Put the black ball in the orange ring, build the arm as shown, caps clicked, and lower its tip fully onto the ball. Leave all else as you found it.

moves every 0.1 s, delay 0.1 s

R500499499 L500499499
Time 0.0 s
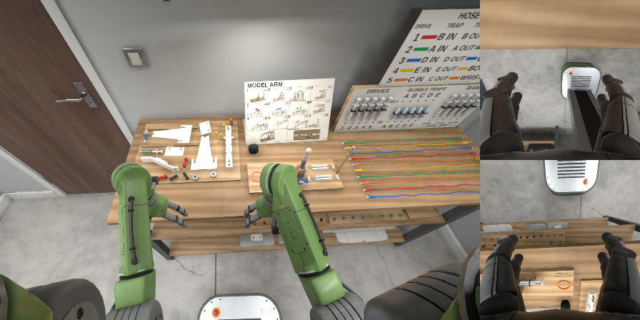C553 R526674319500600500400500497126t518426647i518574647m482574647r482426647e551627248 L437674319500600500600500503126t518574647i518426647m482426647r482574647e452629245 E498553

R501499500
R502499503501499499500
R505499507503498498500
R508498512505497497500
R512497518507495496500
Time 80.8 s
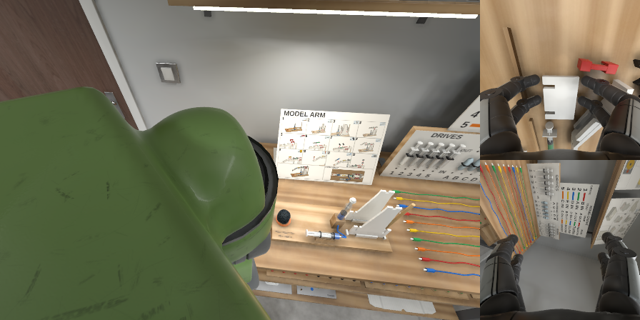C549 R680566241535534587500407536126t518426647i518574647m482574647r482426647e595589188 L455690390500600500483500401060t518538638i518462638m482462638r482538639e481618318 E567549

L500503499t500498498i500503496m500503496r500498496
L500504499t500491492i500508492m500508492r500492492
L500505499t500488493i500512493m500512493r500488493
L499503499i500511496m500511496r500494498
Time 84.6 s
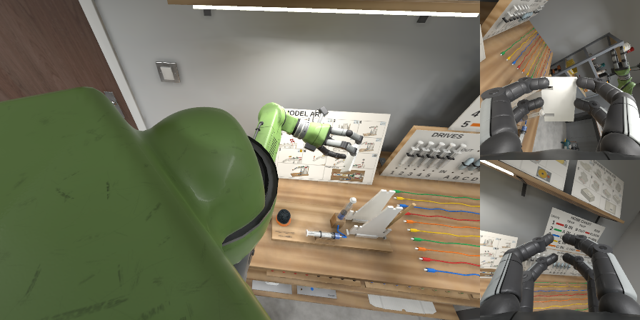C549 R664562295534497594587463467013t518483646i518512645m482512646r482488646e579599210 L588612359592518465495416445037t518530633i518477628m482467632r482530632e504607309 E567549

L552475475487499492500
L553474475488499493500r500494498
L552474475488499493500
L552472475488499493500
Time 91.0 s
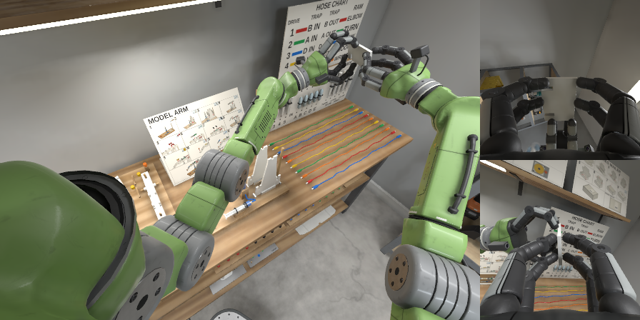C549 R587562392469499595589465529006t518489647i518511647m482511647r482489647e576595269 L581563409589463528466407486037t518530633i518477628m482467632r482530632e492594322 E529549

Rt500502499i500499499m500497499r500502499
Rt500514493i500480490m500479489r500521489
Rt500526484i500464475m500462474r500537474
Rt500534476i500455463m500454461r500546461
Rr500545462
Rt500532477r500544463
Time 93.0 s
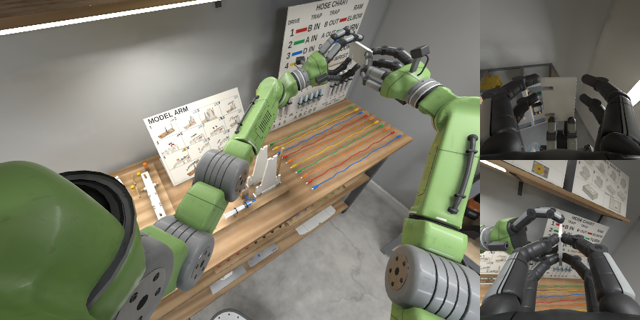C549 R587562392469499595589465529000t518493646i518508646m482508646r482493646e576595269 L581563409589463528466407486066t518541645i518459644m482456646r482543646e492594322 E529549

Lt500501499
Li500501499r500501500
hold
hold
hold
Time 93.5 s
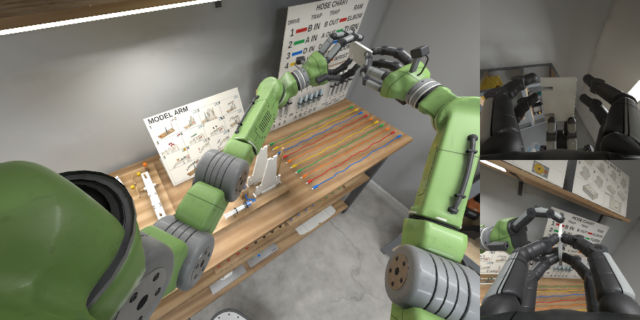C549 R587562392469499595589465529000t518493646i518508646m482508646r482493646e576595269 L581563409589463528466407486070t518543645i518457645m482457645r482543645e492594322 E529549

L488503495
R501503497499499500500 L477508491
R509521488495498501500e503499501 L477508491e488517493
R518540478492496502500e510511488 L483504493e496509499
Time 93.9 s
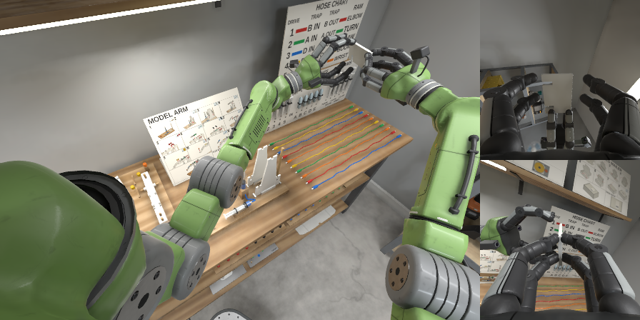C549 R587564392468500595589466530000t518493646i518508646m482508646r482493646e576595269 L575566407589464529466407486070t518543645i518457645m482457645r482543645e489596319 E529549

R518550472490495502500e507509493 L490503495e495506499
R512552470489495502500 L495502496
R496549468489496503500 L497500497
R479546467490496503500
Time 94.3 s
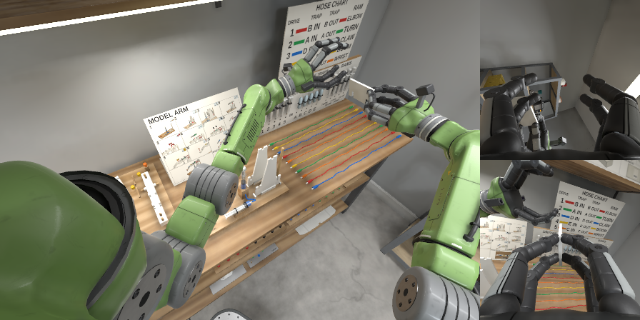C549 R594586380462513592588474540000t518493646i518508646m482508646r482493646e578600261 L571567406589463528466407486070t518543645i518457645m482457645r482543645e486600317 E529549

R462538470492496503500
R452531473494497502500
R446526476496497502500
R444522479497497502500
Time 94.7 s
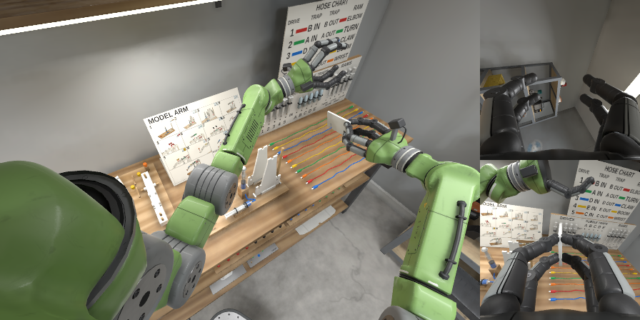C549 R577602368458521588587482546000t518493646i518508646m482508646r482493646e569609249 L571567406589463528466407486070t518543645i518457645m482457645r482543645e486601317 E529549

R443520482498497502500 L500500499
R442519484499497502500
R441519486501497502500
R441520488502497502500
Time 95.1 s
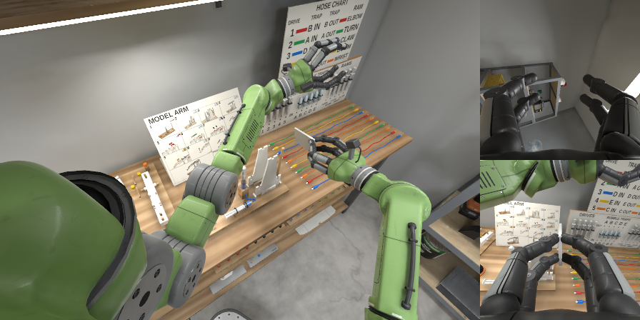C549 R553611361455522586586485549000t518493645i518508646m482508646r482493646e558614236 L571567406589463528466407486070t518543645i518457645m482457645r482543645e486600318 E529549

R442523490502497502500
R444526493504497501500
R450534498507496501500
R459542503509496501500
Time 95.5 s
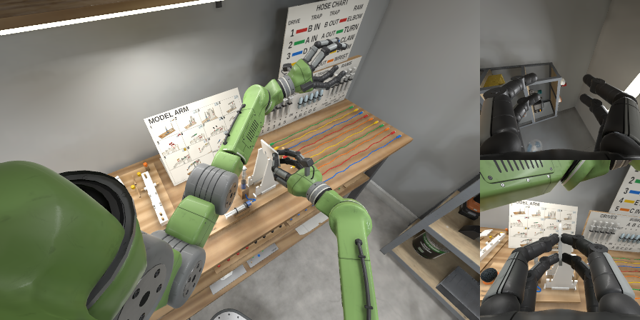C549 R528622358451517585584484551000t518493645i518508646m482508646r482493646e553619228 L571567406589463528466407486070t518543645i518457645m482457645r482543645e487600318 E529549

R479551509511496501500
R497557514512496500500
R508555514510497500500
R510549509507499500500
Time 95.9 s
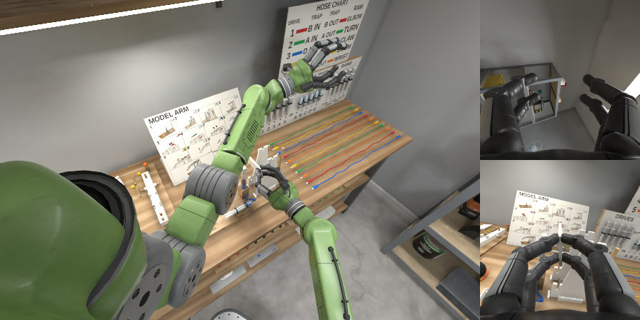C549 R520644362446504584581477553000t518493645i518508646m482508646r482493646e552632231 L571567407589463528466407486070t518543645i518457645m482457645r482543645e487600318 E529549

R506540503t500531479i500456464
R503529499
R501518498
R500510499
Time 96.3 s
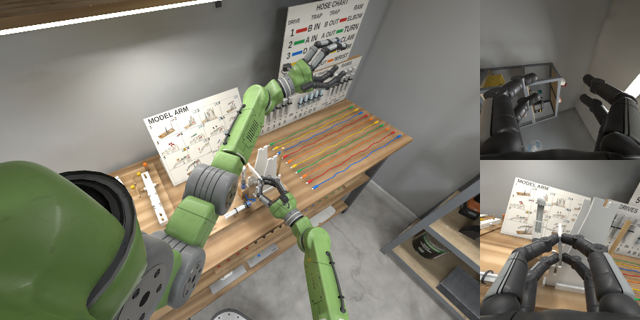C549 R522660364446500584581475553000t518493646i518508646m482508646r482493646e552639236 L571567406589463528466407486070t518543645i518457645m482457645r482543645e486601317 E529549

R500505499
R500502499
hold
hold
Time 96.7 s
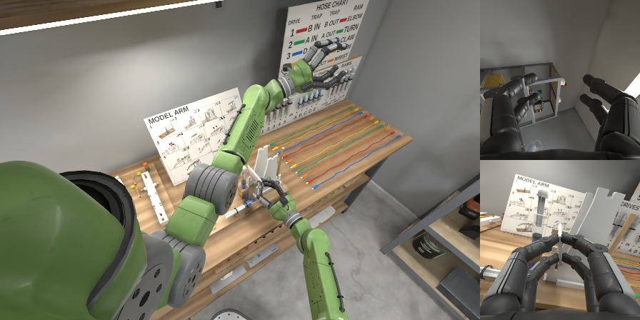C549 R522663364446501584581474553000t518493646i518508646m482508646r482493646e553640237 L571567406589463528466407486070t518543645i518457645m482457645r482543645e487600317 E529549

hold
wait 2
R500498498 L501499499
hold
hold
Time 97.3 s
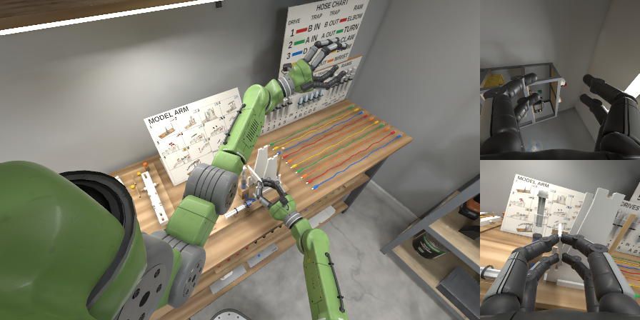C549 R522662364446501584581474553000t518493646i518508646m482508646r482493646e553640237 L572567407589463528466407486070t518543645i518457645m482457645r482543645e487600318 E529549

hold
R500500499
R500502498
R500504498
R500505498
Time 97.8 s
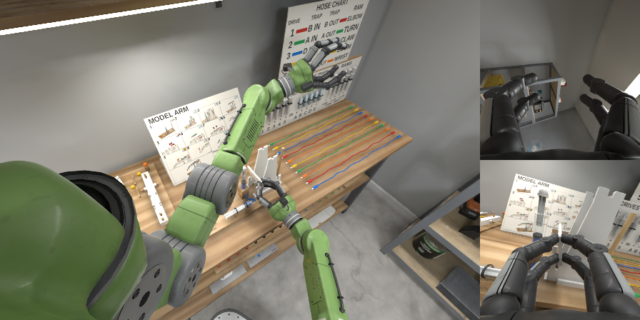C549 R522663364446501584581474553000t518493646i518508646m482508646r482493646e553640237 L572567406589463528466407486070t518543645i518457645m482457645r482543645e487600318 E529549

R500505498500501500500
R498503497
R496500496
R496500496499500501500
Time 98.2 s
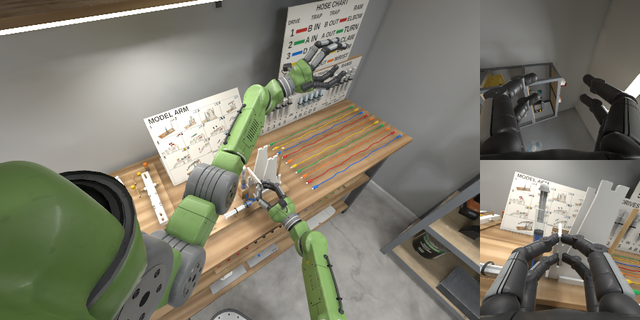C549 R522665363446501584582475552000t518493646i518508645m482508646r482493646e552641237 L572567406589463528466407486070t518543645i518457645m482457645r482543645e487600318 E529549

R499500498496500506500
R502501500494500510500 L500499498
R504501502493500511500
R505501502494500510500
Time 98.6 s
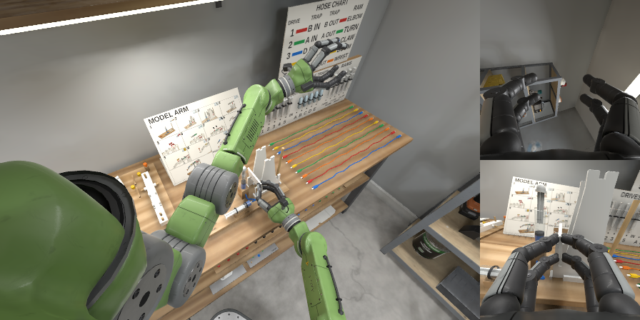C549 R522665363447501585584486553000t518493646i518508645m482508646r482493646e552640236 L572567406589463528466407486070t518543645i518457645m482457645r482543645e487600318 E529549

R504502501495500508500
R502504500
R500504500499499501500
R500504500499500501500
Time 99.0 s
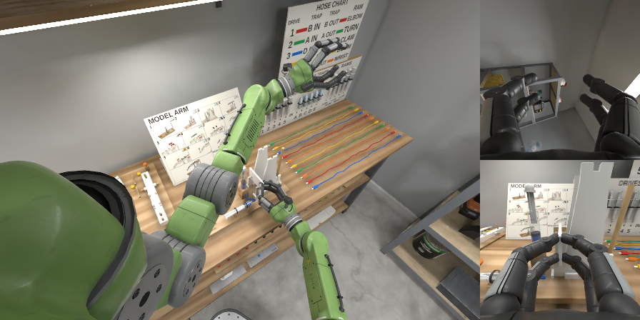C549 R523667364446501584584497554000t518493646i518508645m482508646r482493646e553640238 L572567406589463528466407486070t518543645i518457645m482457645r482543645e487600318 E529549

R501504500499500501500
R500505499499500501500
R500505499498500501500
R499503501
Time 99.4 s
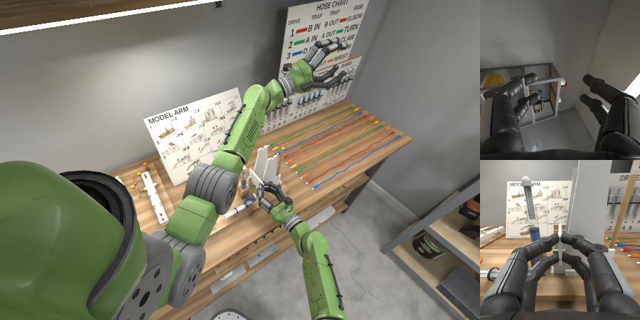C549 R524669364446502584584500554000t518493646i518508645m482508646r482493646e553640239 L572567406589463528466407486070t518543645i518457645m482457645r482543645e487600318 E529549

R498501503
R497500503
R497500504
R498500504
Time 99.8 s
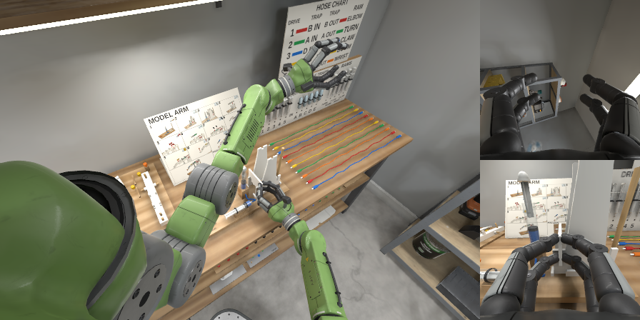C549 R523670366446502584584501554000t518493646i518508645m482508646r482493646e553640241 L572567406589463528466407486070t518543645i518457645m482457645r482543645e487600318 E529549

hold
R501500497
R502500495501500500500
R503500494
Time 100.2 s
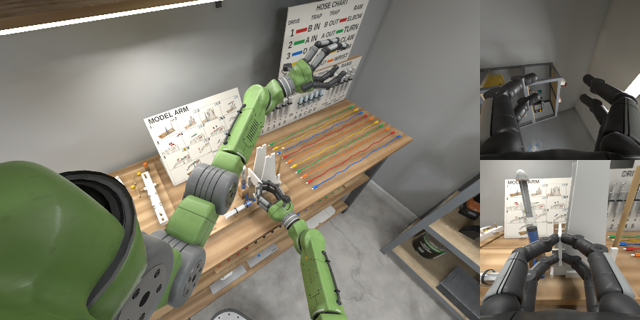C549 R522670366446502584584500554000t518493646i518508645m482508646r482493646e553640242 L572567406589463528466407486070t518543645i518457645m482457645r482543645e487600318 E529549

R503500494
R502500496
R500501498
R498501502500500500500
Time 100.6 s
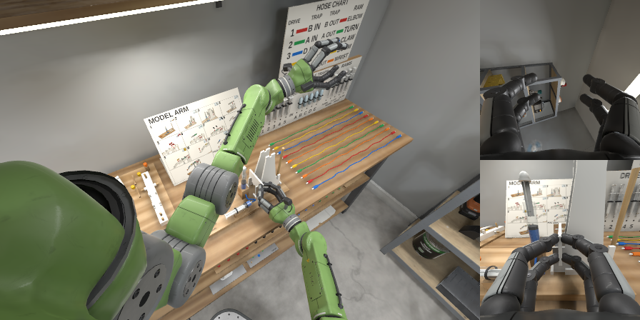C549 R524671365446501584584500554000t518493646i518508645m482508646r482493646e553640241 L572567406589463528466407486070t518543645i518457645m482457645r482543645e487600318 E529549

R497502504
R498502502501500501500
R500504499
R502504497501500500500
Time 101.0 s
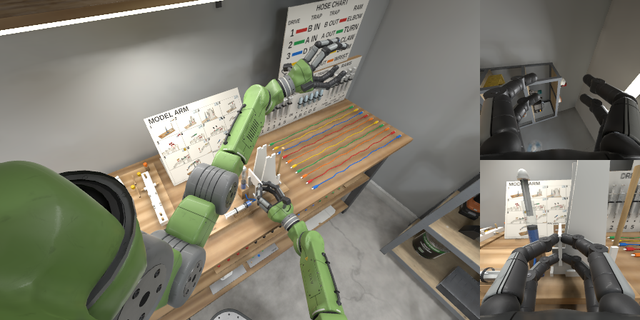C549 R523672366446499584584500554000t518493646i518508645m482508646r482493646e553640243 L572567406589463528466407486070t518543645i518457645m482457645r482543645e487600318 E529549

R502504497501500500500
R500504498
R500505498
R500505498
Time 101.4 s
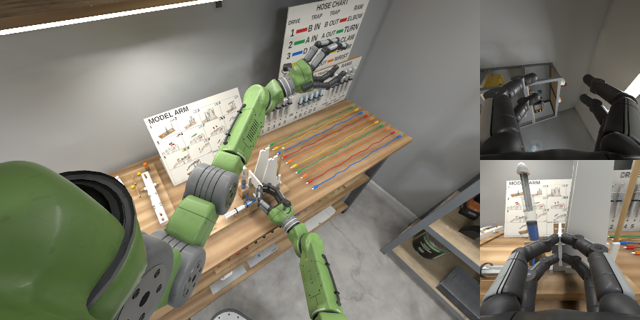C549 R523674366446499584584500554000t518493646i518508645m482508646r482493646e553641243 L572567406589463528466407486070t518543645i518457645m482457645r482543645e487600318 E529549

R501505498
R501505498
hold
hold
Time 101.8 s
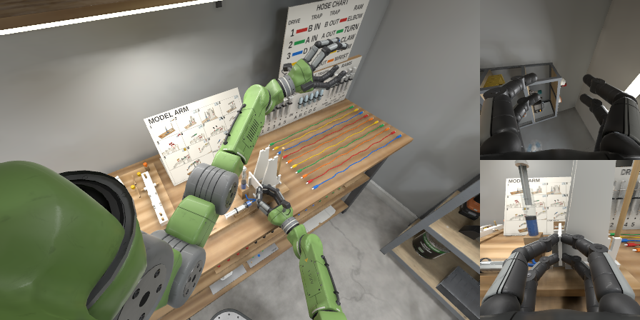C549 R523676366446498584584500554000t519493646i518508645m482508646r482493646e553641244 L572567406589463528466407486070t518543645i518457645m482457645r482543645e487600317 E529549

R500500498
Rt500518490i500472484m500471483r500528483
Rt500502499i500497499m500497499r500503499
Rt500499500i500501500m500501500r500499500
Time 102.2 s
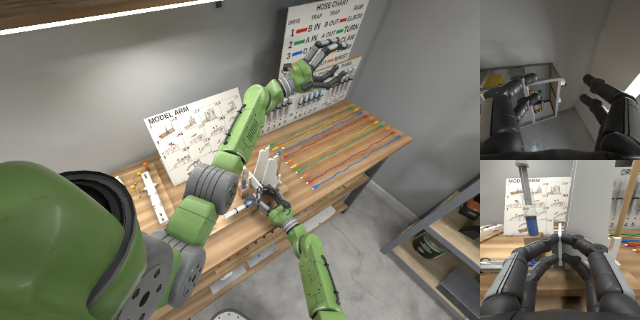C549 R523676366446498584584500554000t519492646i518508646m482508646r482493646e553641244 L572567406589463528466407486070t518543645i518457645m482457645r482543645e487600318 E529549

Rt500499500i500501500m500501500r500499500
Rt500499499i500501499m500501499r500499499
Rt500498499i500501499m500501499r500498499
Rt500496499i500503499m500503499r500496499
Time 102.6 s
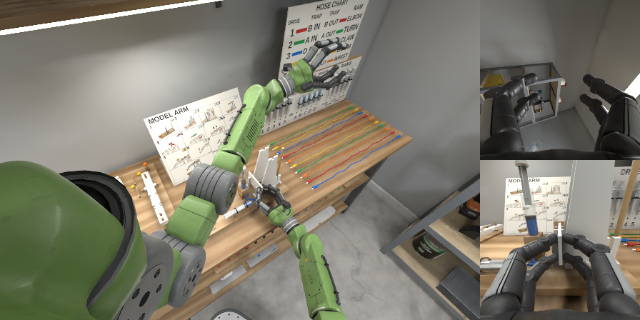C549 R523676366446499584584500554005t519490646i518510646m482511647r482491646e553641244 L572567406589463528466407486070t518543645i518457645m482457645r482543645e487600318 E529549

Rt500497500i500504500r500495500
Rt500499500i500502500
Rr500494501
Rr500494501
Rr500493501
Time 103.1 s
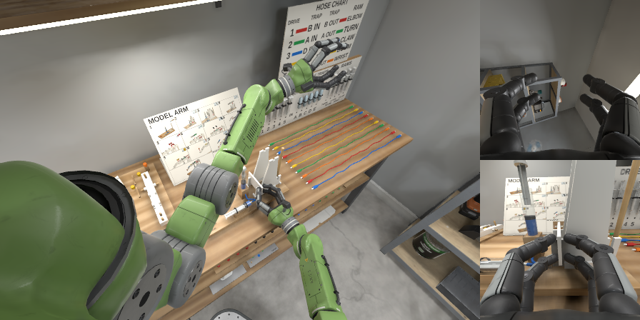C549 R523676366446499584584500554010t519487645i518513645m482514646r482490645e553641244 L572567406589463528466407486070t518543645i518457645m482457645r482543645e486600317 E529549

hold
Rr500493502
Rr500492502
hold
Rr500492502
Rr500492502
Rr500491503
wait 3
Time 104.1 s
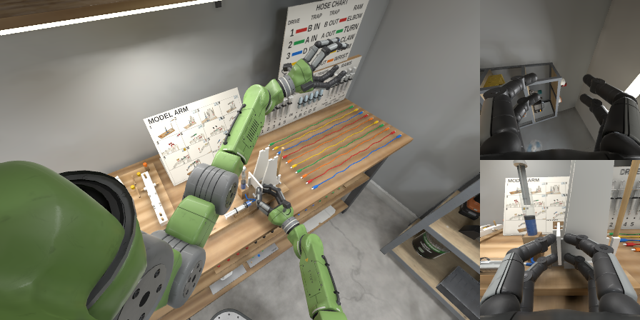C549 R523676366446499584584500554010t519487645i518513645m482514646r482488646e553641244 L571567406589463528466407486070t518543645i518457645m482457645r482543645e486600317 E529549

Rr500491502 L499499498
R498499497 L497500498t500498497i500503497m500502497r500498497
R503497490 L478509495498500503500t500496496i500503498m500503498r500497498
R509494482 L456520493496501507500t500495500i500507500m500506500r500493500
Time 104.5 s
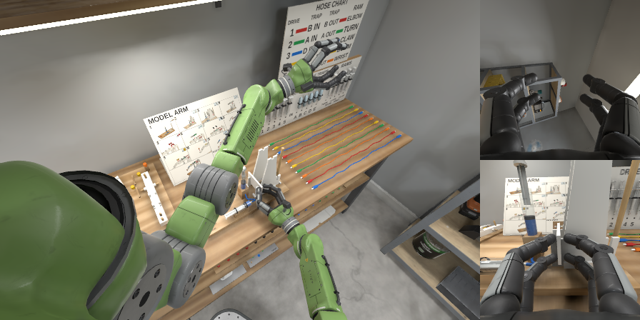C549 R523676366446499584584500554010t519487645i518513645m482514646r482488646e553641244 L571567406589463528466407486069t518542644i518458644m482458645r482542645e486601317 E529549

R513487477r500496501 L445525491496501509500t500498496i500503495m500502495r500497495
R515481475t500499501i500501501m500501501r500503499 L444526491496501509500t500499500i500503499m500503499r500497499
R513483479r500505499 L445527491495501510500t500496499i500506499m500506499r500494499
R510487485t500498501i500501501 L446527492495501510500t500500498i500499498m500499498r500501498
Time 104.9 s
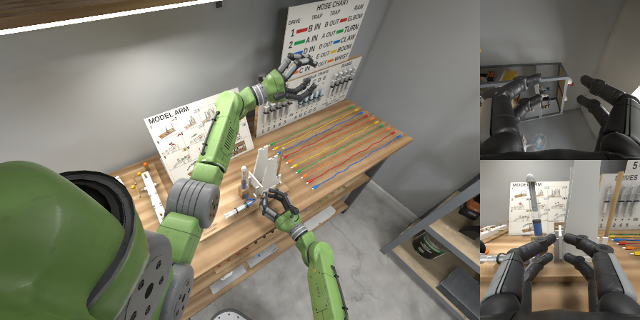C549 R529671357446499584584500554010t519487646i518514645m482514646r482480648e554642233 L551578404592476530477403492059t518538641i518463641m482463641r482537641e476605310 E529549

R507491491 L447528492495500510500t500500501i500501499m500502499r500499499
R504495494 L446528492495500510500t500498500i500504498m500505498r500496498
R502497496 L445527491495500510500t500501499i500497500m500497500r500503500
L445526490494500510500t500499498i500501499m500500499r500499499
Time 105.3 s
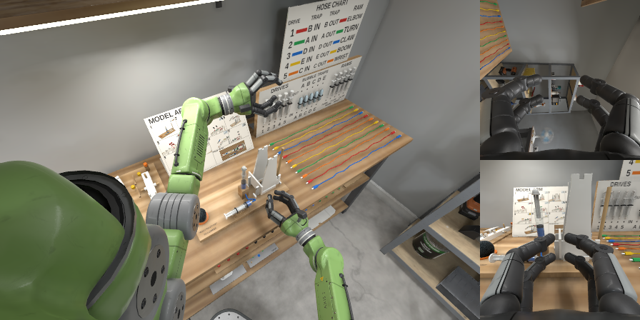C549 R532667353446499584584500554013t519485646i518515646m482515647r482485647e553642228 L527590400594492532491400500055t518537641i518465640m482466640r482535640e466607304 E529549

R500499499 L446526489494500510500t500503498i500495499m500495499r500505499
Re500499502 L446527489494500510500t500502499i500497499r500503499e483503496
L447527488494500511500e483502498
L447527488494499512500e484499498
